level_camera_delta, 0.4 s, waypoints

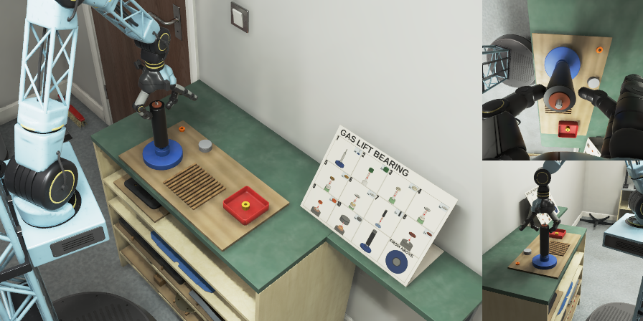R -267 1254 1537, -2 100 0, 74 2 67, 56, tips 0 -41 164, 30 116 165, 0 39 166, -30 125 157. Camera 2269, 0 69 72, 100 0 0

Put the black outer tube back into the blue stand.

R500457500500500500499t500500499i500504496m500500500r500499500
